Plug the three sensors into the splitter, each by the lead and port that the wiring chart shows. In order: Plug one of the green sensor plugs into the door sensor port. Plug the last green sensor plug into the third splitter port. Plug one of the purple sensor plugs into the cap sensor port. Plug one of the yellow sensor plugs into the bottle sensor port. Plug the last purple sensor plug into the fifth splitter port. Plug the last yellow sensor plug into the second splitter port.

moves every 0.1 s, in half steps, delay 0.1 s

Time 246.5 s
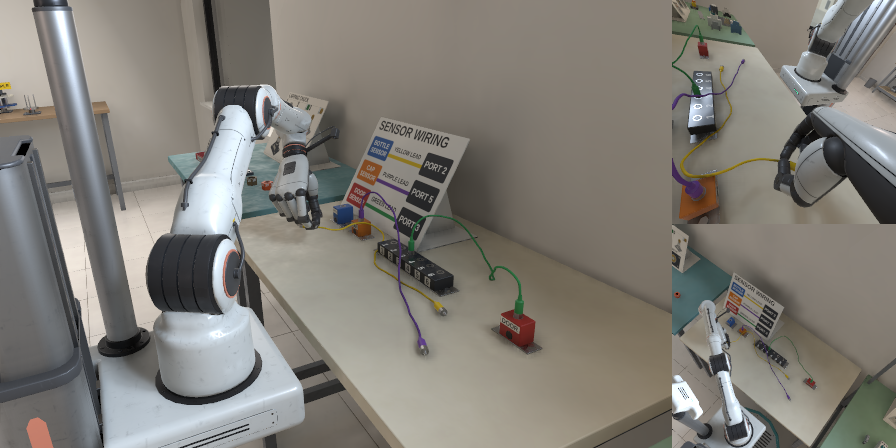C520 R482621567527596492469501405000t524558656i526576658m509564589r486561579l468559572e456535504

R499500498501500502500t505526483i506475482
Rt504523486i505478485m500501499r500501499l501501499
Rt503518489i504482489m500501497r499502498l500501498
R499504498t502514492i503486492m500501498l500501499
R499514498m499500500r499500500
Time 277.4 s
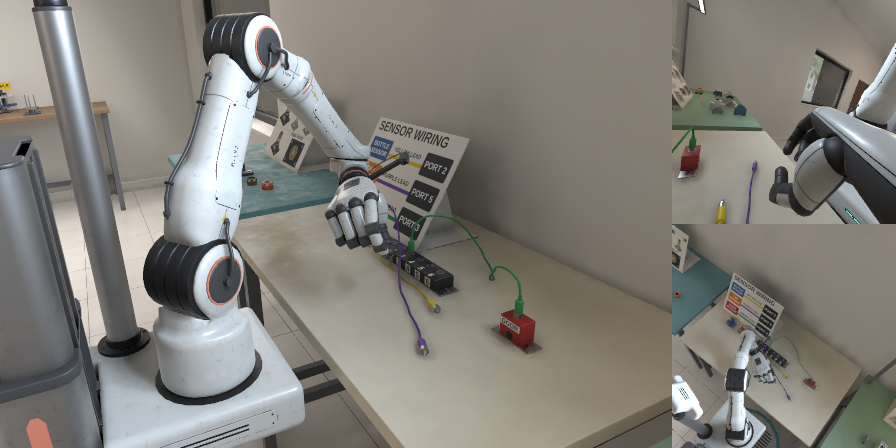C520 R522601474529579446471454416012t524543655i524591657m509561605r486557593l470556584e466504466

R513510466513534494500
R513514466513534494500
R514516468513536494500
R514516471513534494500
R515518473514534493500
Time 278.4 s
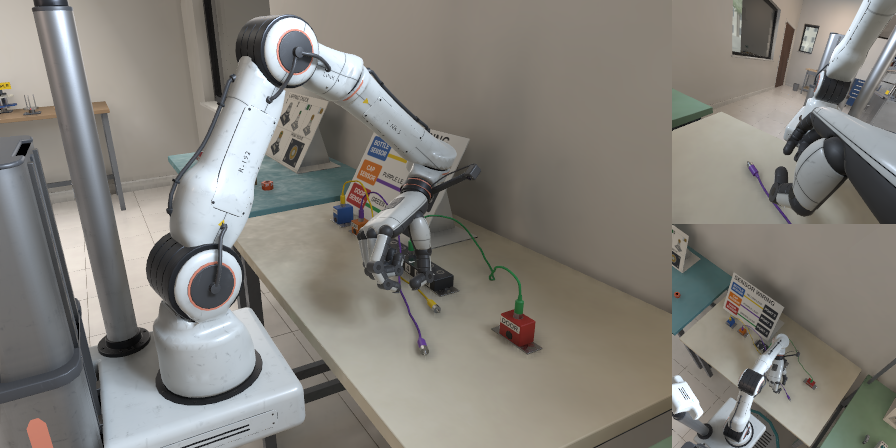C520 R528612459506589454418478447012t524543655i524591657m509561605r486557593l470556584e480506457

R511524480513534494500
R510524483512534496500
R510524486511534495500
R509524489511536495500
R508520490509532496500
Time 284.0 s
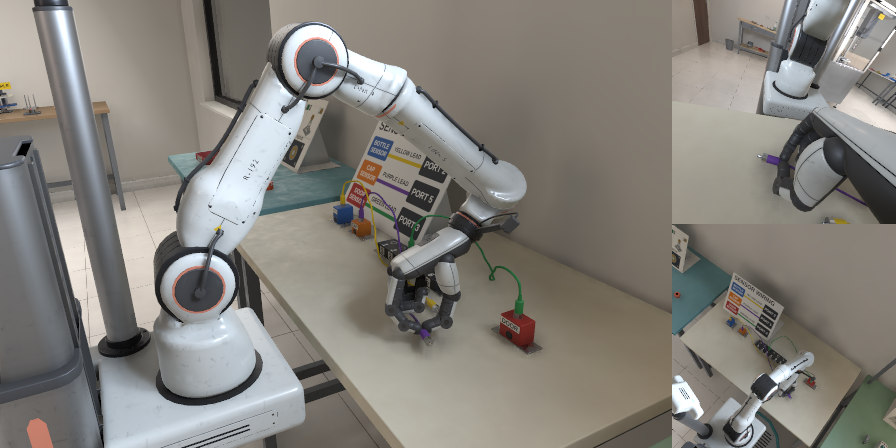C520 R532625450493596472400492497000t524553655i527574657m509562598r486558588l470557580e490508446

R500454514526512489500
R502450523529512490500
R505450528531510488500
R507454534533510487500
R507456539534512489500
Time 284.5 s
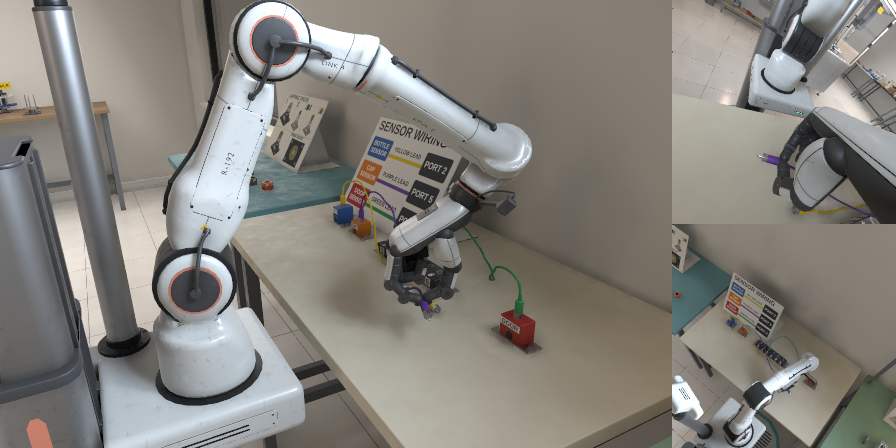C520 R534614457502600497400502506000t524553655i527574657m509562598r486558588l470556580e477500439

R508458543534510489500
R509460545535510488500
R510462549535510488500m500500501
R513466550534508489500r500500501
R513468554534508489500m500500502l501500501
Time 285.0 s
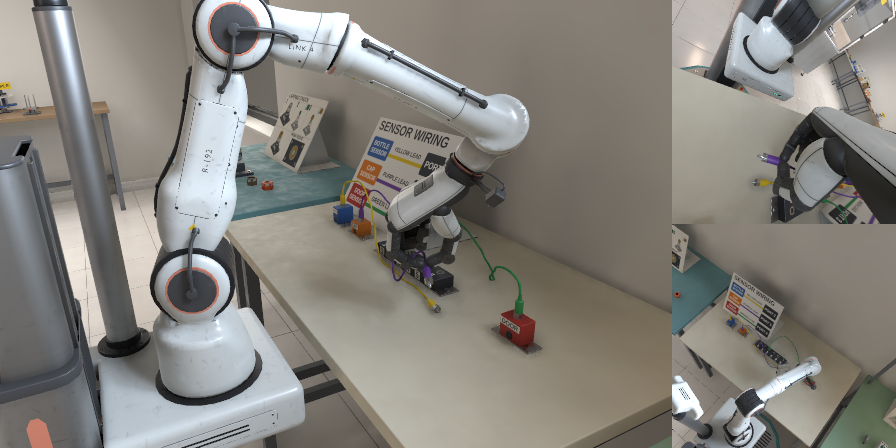C520 R537603471514595527402509518000t524553655i527574657m509562599r486558588l470556580e467497434

R514472556535508488500
R514476556535508491500
R514480556535508491500
R517484559536508489500
R517488559536508489500
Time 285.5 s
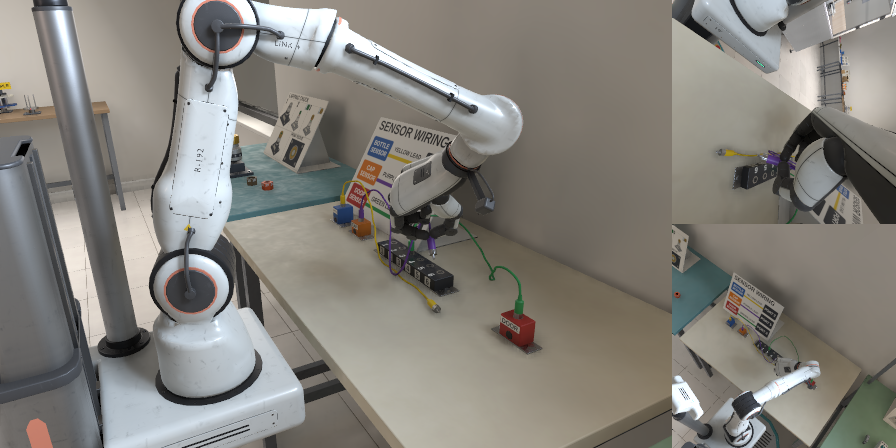C520 R542595488525581553405511529000t524553655i527574657m509562600r486558589l470556581e464496433

R514496559536508489500
R511504558536508489500
R508512558536508492500
R505522557536510492500
R499536552534512493500
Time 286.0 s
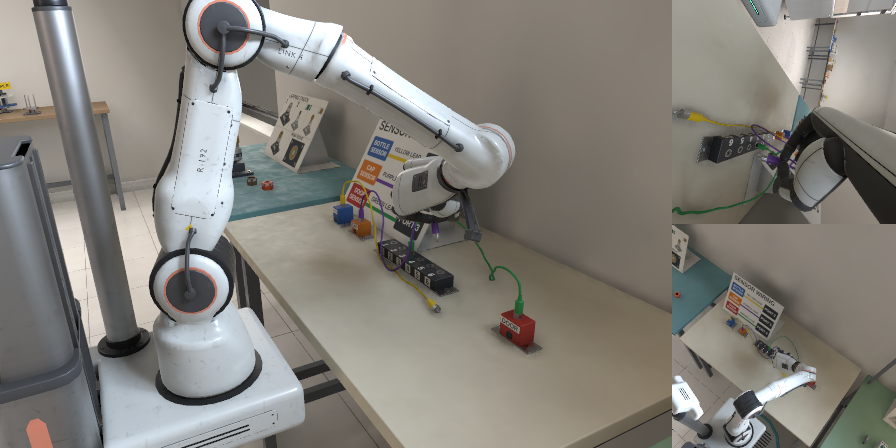C520 R547593506536558573409507540000t524553655i527574657m509562600r486558589l470556581e466497434

R493548549533514494500
R491554536527514493500
R489552522518512495500
R490532510510508498500
R494512502
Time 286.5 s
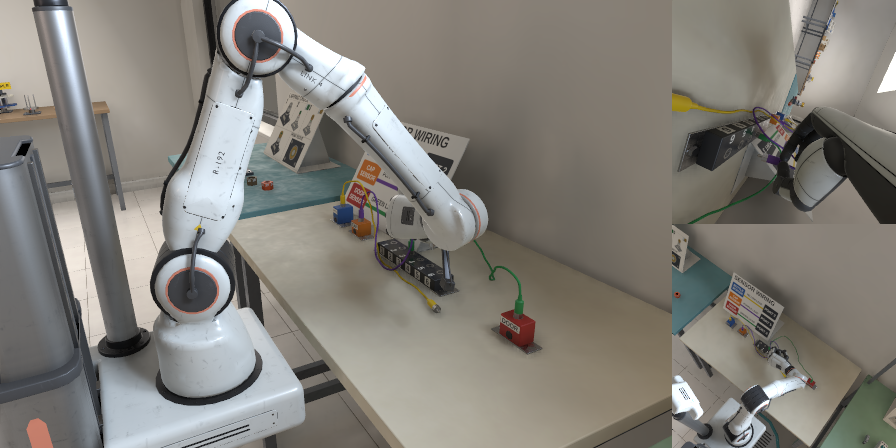C520 R547604517548536580414501552000t524553655i527574657m509562600r486558589l470556581e476500436

hold
hold
hold
Rm499500500
R497500499m499500499r500500499l500500499
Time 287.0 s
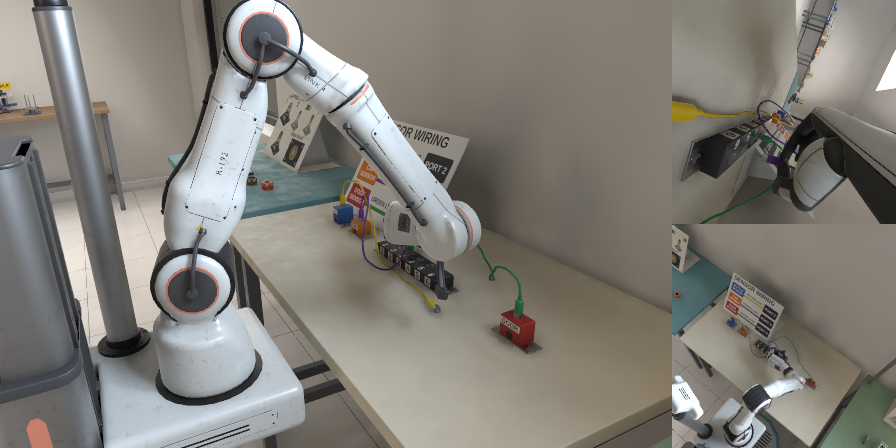C520 R547605518550534580415500553000t524553655i527574657m509562600r486558589l470556581e477500437

hold
hold
hold
hold
hold
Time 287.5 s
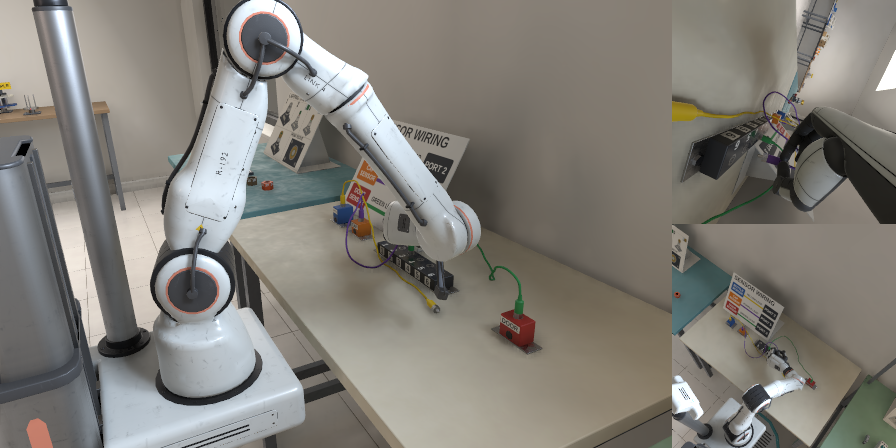C520 R546605518549534580415500553000t524553655i527573657m509562599r486558588l470556580e477500437

hold
hold
hold
R498510497
R495520493
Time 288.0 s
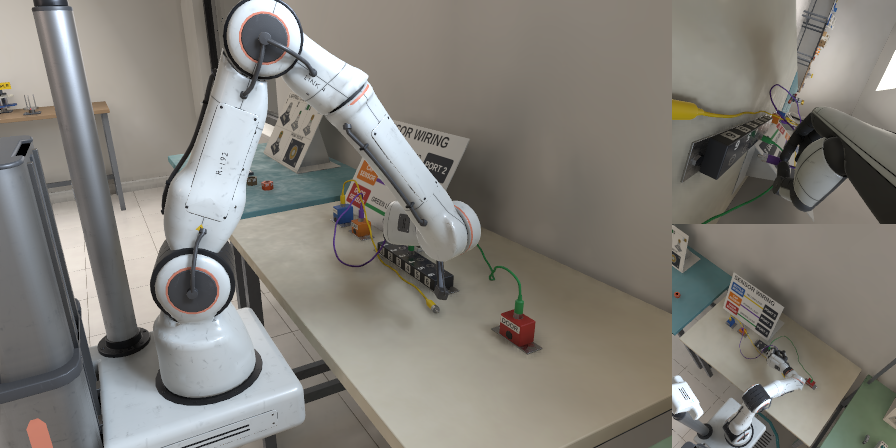C520 R546605518549534580415500553000t524553655i527573657m509562599r486558588l470556580e477500437

R495520493
R498514497
R499508498
hold
hold
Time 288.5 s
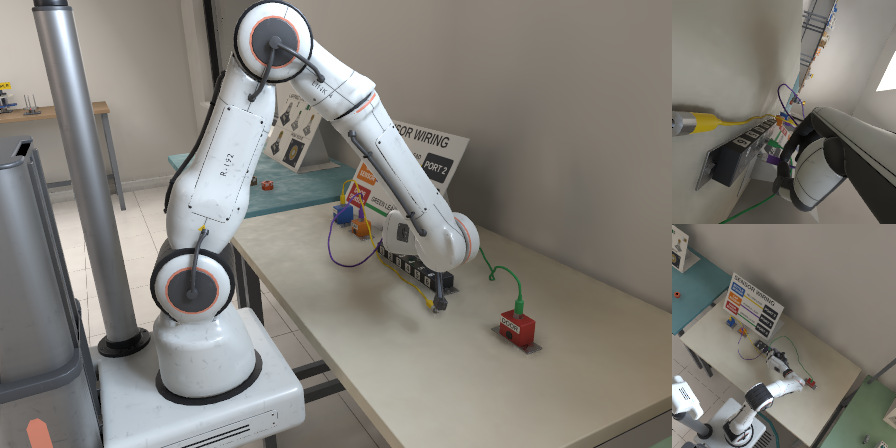C520 R546610517549534580415500553000t524553655i527573657m509562599r486558588l470556580e480501437

hold
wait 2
R502498499
hold
R499498498
hold
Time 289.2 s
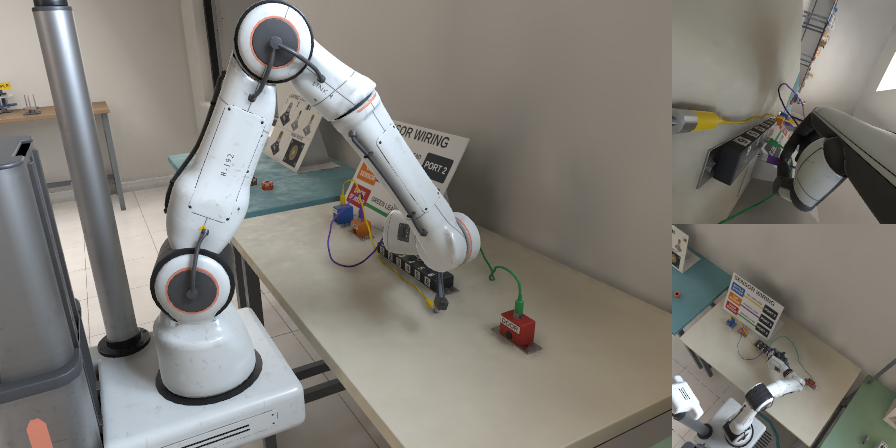C520 R546610517549535580415500553000t524553655i527573657m509562599r486558588l470556580e480501437

hold
R497502499
R497506499
R497508499
R499508498
R499508498
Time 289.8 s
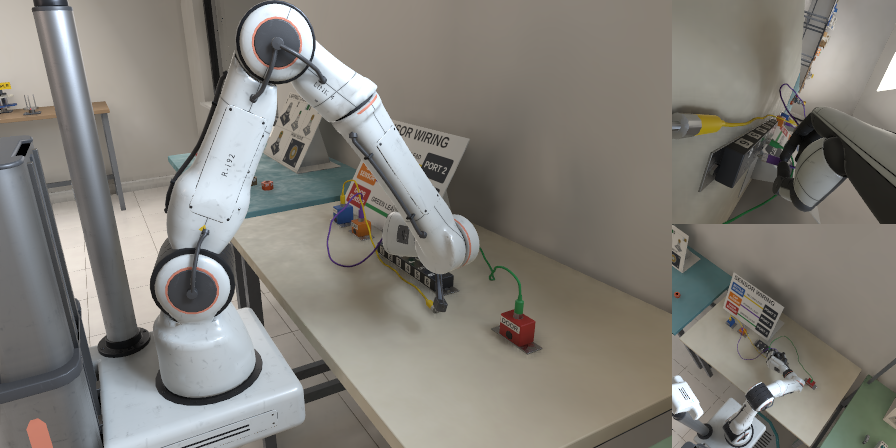C520 R546611517549534580415500553000t524553655i527573657m509562599r486558588l470556580e481502437

R499506498
R502504496
R503504493
R504506492
R504506492
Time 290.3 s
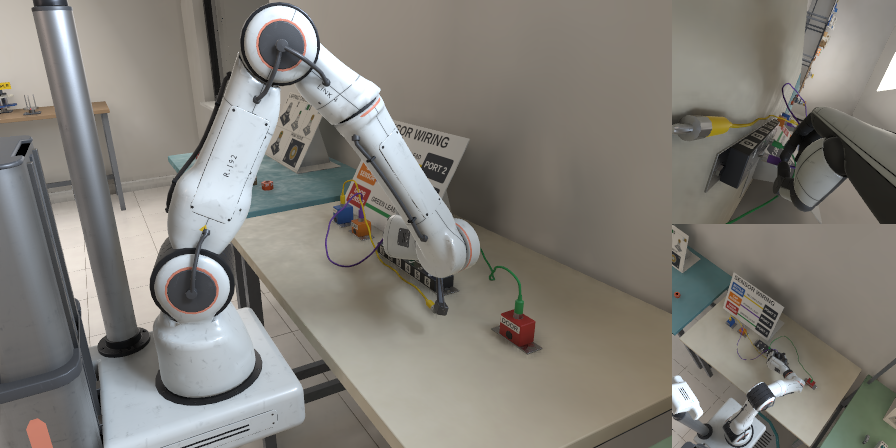C520 R546612517549534580415500553000t523553655i527574657m509562599r486558588l470556580e482502437

R503506493m500500501r500500501l501500501
R501506494
hold
hold
hold
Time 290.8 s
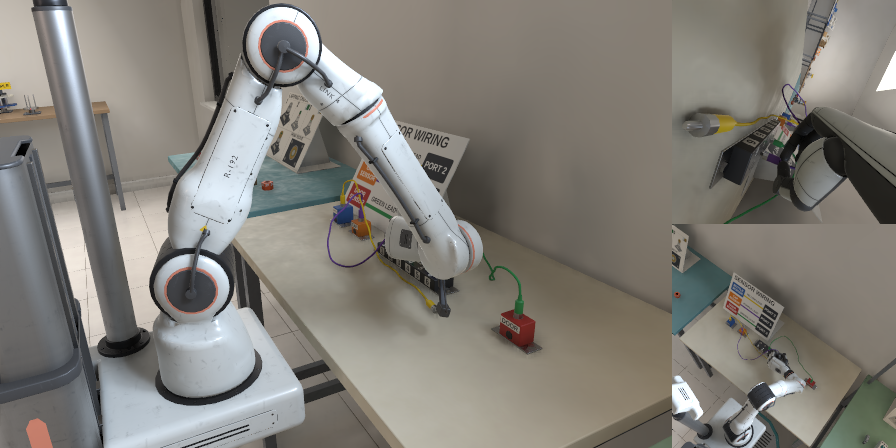C520 R547613516549534580415500553000t524553655i526574657m509562600r486558589l470556581e483503437

hold
Rm500500501
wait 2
R498504494
R500508493
R501514494
R501518497
R499522498
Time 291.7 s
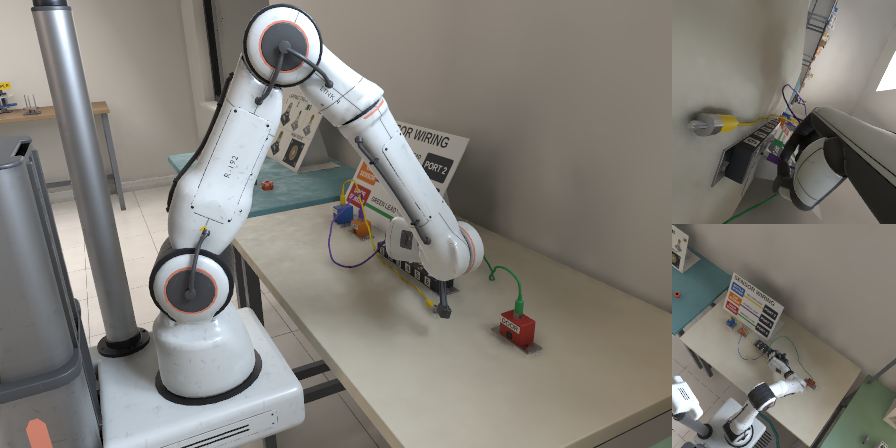C520 R547613515550534580415500553000t524554655i526575657m509561601r486558589l470556581e483503437

R498528497
R498526497
R498528497497498499500
hold
R496518498
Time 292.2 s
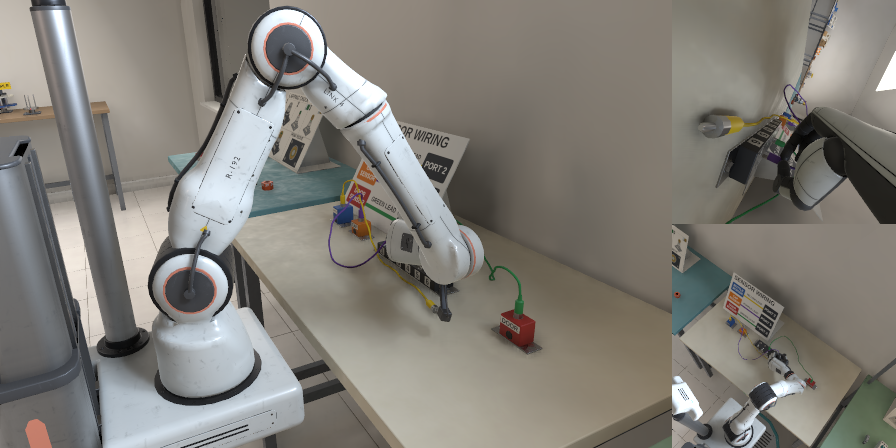C520 R548614515550533580415500553000t524555654i526576657m509562601r486558589l470556581e485504437

R494506499
R494498499
R497496499
hold
R499502498t500504498i501495497m500500499
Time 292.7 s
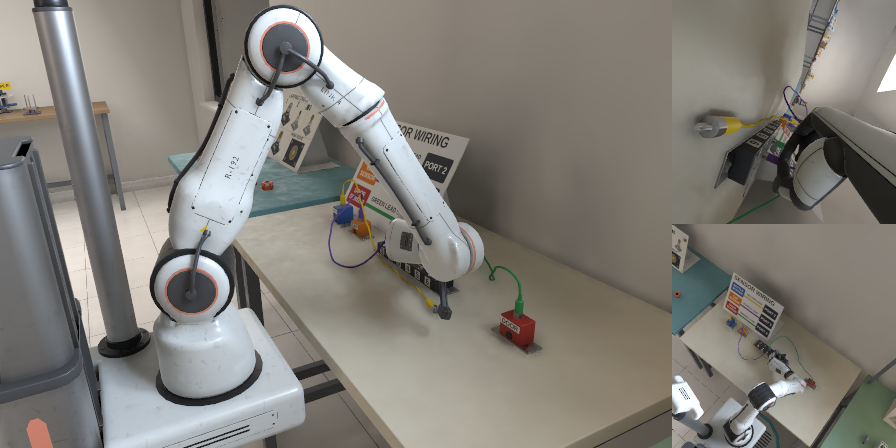C520 R547614515549535580415500552000t524554655i526574657m509561601r486558589l470556581e483503437

R499504498
hold
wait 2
Rt500501499i500499498m500500502r500500501l500500501
Rt500498500i499506499m500500503r500500503l500500502
Rt500496500i499509500m500500503l500500503
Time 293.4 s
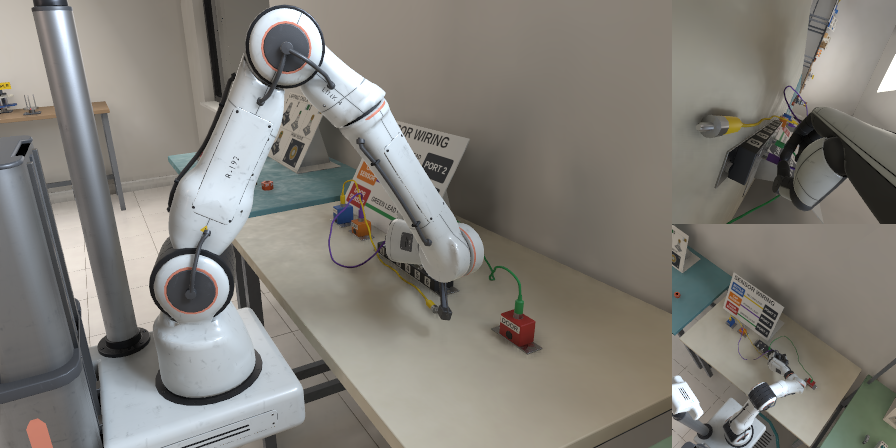C520 R547614515549534580415500552000t524554654i526575656m509561601r486558590l470556581e484503437

Rt500495501i499509501m499500503r500500503
Rt501496501i499506501m499500503r500499502l500499502
Rt501497501i499502500
hold
R498500497t502495501i500502500l501500500
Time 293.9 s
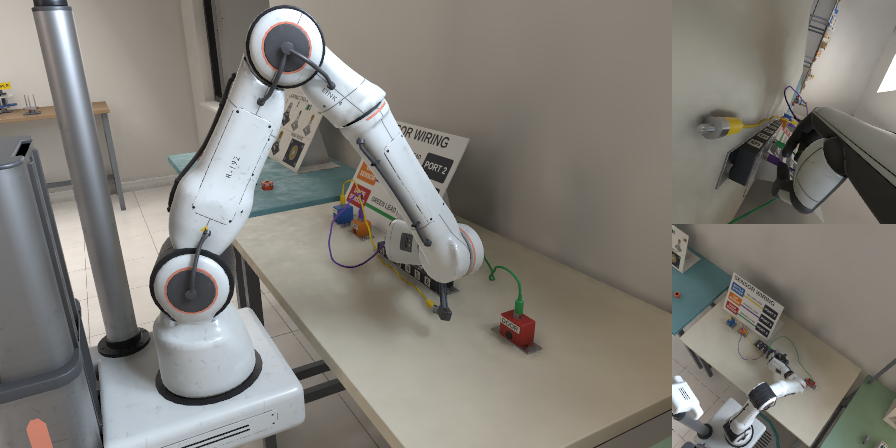C520 R547614515549534580415500552002t523549655i525585657m509561606r486557594l469555585e484503437

R494500487t502491500i500506500
R486494476t500495500i499505500
R480484468
R477468467497498499500t499501500
R479442476491488501500
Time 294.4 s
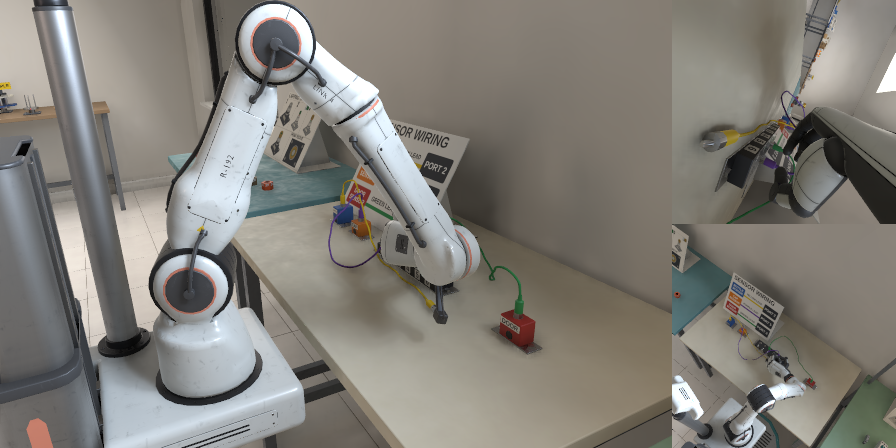C520 R544612509549535580415500552012t525542655i525590657m509561606r486557594l470555585e481502435

R482420488482478503500
R486418490475474503500
R488428489471476500500
R488444486468478500500
R490454485467480501500
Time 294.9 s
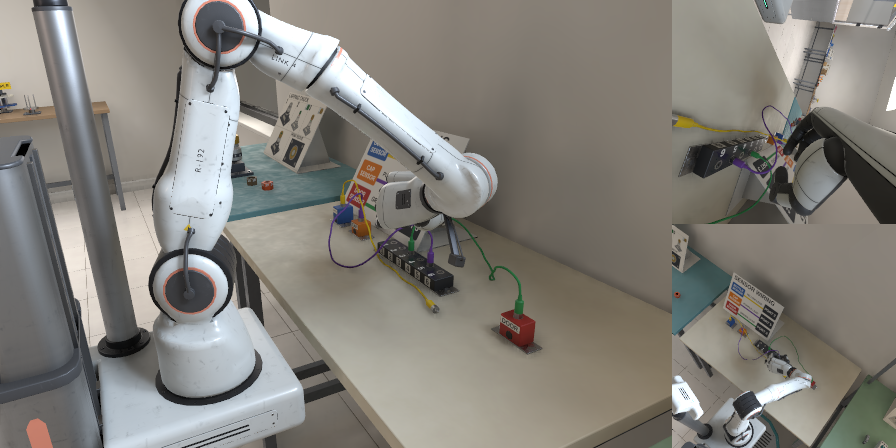C520 R539594505534551579407508534011t524543655i525590657m509561606r486557594l470555585e465496433

R491464484467482501500
R493472486467482501500
R494480485466482499500
R496488483466484499500
R494492485466486499500
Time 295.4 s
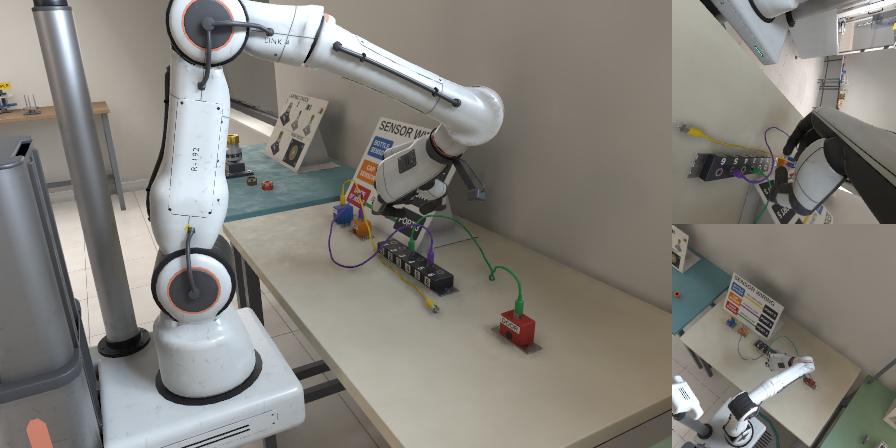C520 R536588500522574564402516514011t524543655i525590657m509561606r486557594l470555585e460495434

R495496486464486501500
R498502487463486499500
R501508487463488499500
R499512488464488501500
R500518490464488501500
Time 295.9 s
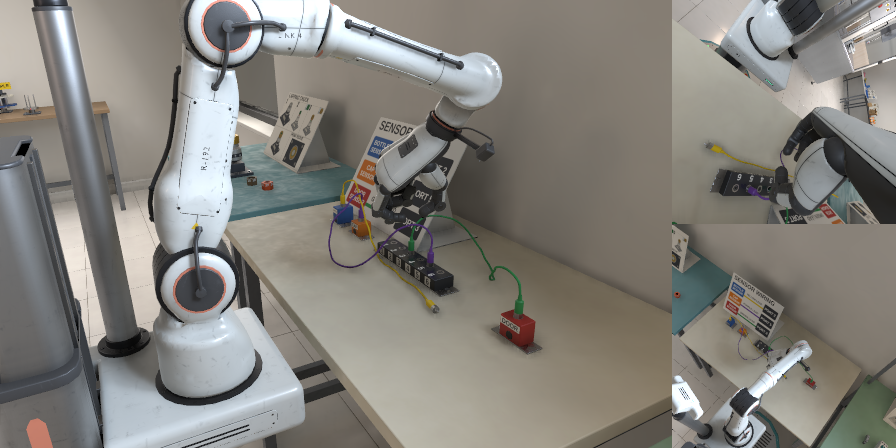C520 R535589495516591538402519496011t524543655i525590657m509561606r486557594l470555585e463496437

R503524491466488499500
R503530491464488501500
R504538492464488501500
R507546495464488501500
R507556495464488501500
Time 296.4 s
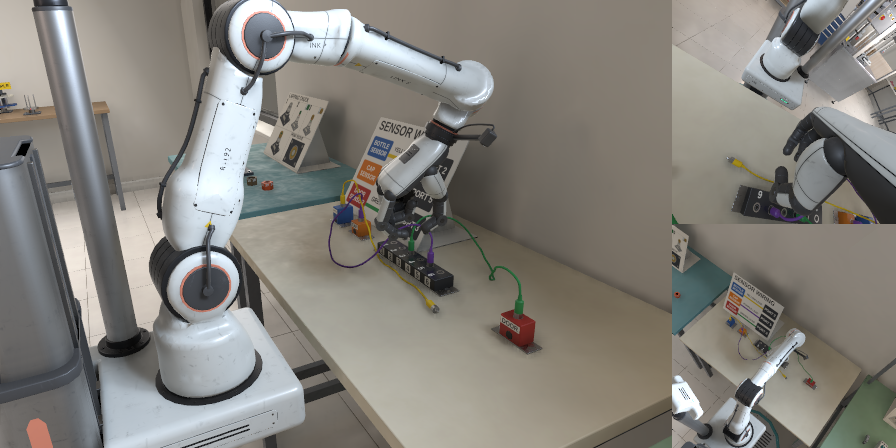C520 R536598491513599508403514478011t524543655i525590657m509561606r486557594l470555585e472499446

R508564497464488501500
R510574500465488502500
R510580500468490503500
R509576499474490501500
R506560498480492499500
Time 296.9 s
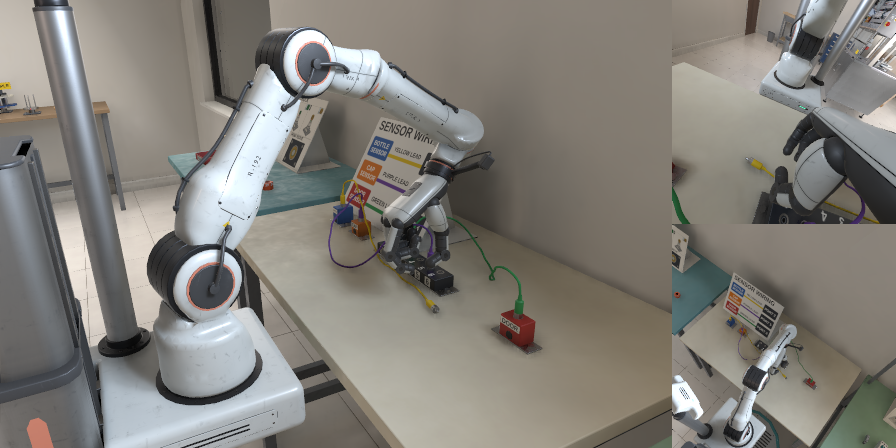C520 R539618489511597477406502465011t524543655i525590657m509561606r486557594l470555585e485510461

R502530499490496500500
R499508498
hold
hold
R504504488
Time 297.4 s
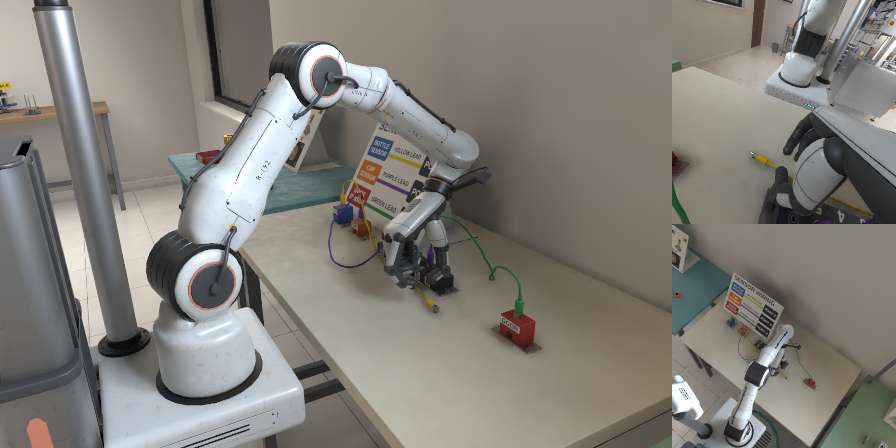C520 R539624488511595471407500462011t524543655i525590657m509561606r486557594l470555585e490515466

R507512478
R507520475
R505522479502500499500
R503522486
R500520490
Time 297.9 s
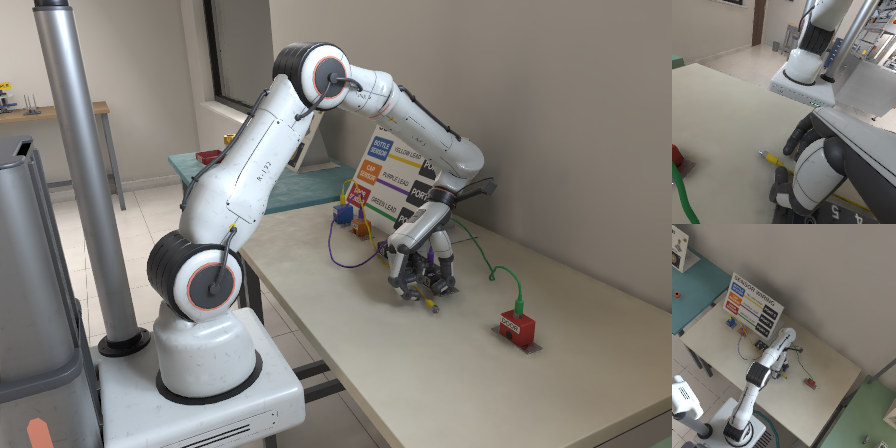C520 R541629484512595471407500462011t524543655i525590657m509561606r486557594l470555585e491515465

R499516496
R501510497
R499506498
R499506498i500501500
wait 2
Rt500502501i500498501
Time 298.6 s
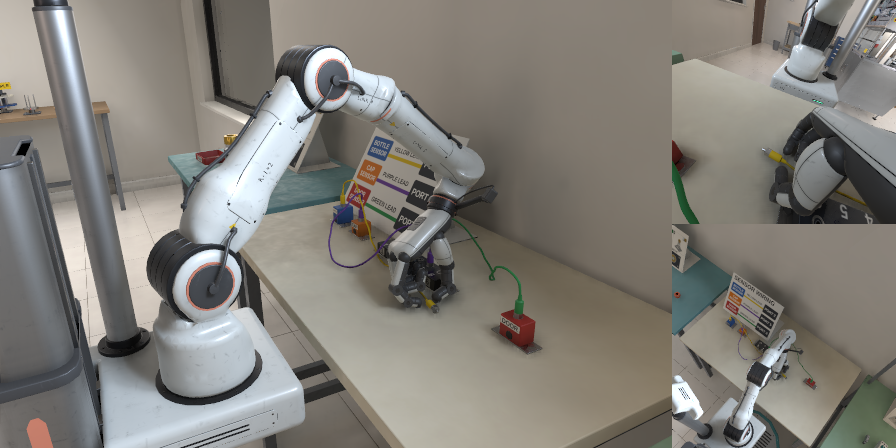C520 R541632483512595472407500462011t525543654i525590656m509561606r486557594l470555585e492516466

Rt500504501i500496501
hold
Rt499503500i500496500
Rt499502500i500496500
Ri500496501
Rt499502501i500496501
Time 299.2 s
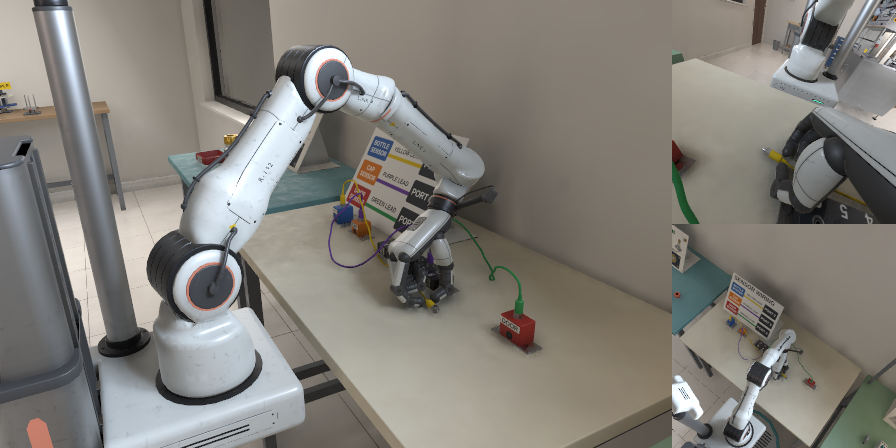C520 R541632483512595472407500462003t525548654i525585656m509561605r486557594l470555585e492516466

Rt499503501i500496501
Ri501496501
Rt500503501i501496501
Rt500503500i500495500
Rt500499500i499500500
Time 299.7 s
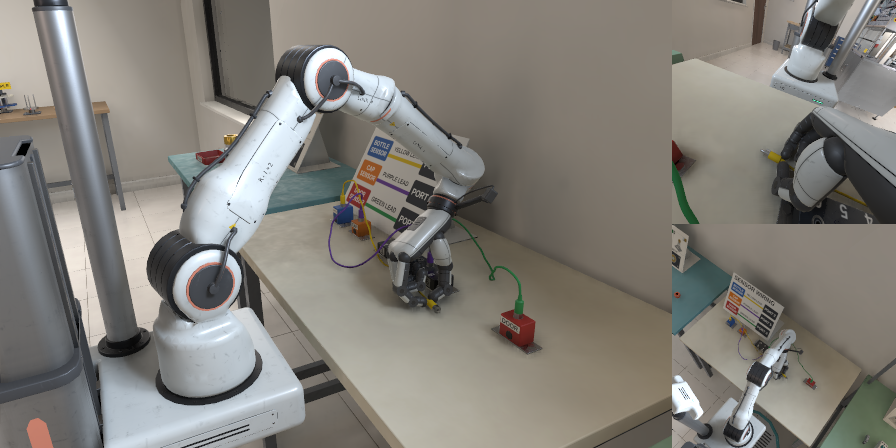C520 R541632483512595472407500462000t525552654i527579657m509561605r486557594l470555585e492516466

Rt501509496i502491495m500501498r500500498l500500498
Rt502519491i504482489m500500495r500500496l500500496
Rt503526486i505476484r500500496l501501496
Ri505477485m500500495r500500496l501501496
Rt503522489i504480488m500500495r500500496l501501496
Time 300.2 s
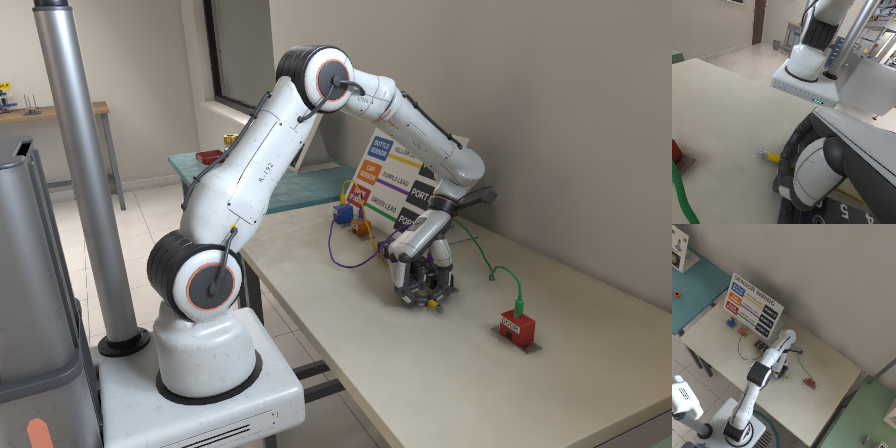C520 R541632483512595472407500462000t525555653i527575655m509561601r486557590l470556581e492517466

Rt503519490i504483489r500500496
Rt502517492i503485491m500500496r500501496l500501497
Rt502514493i503487493m500501496r499501497
R498498497t502511495i502489495m500501498r499502498
R498492497t501509496i501492496m500501500r499502500
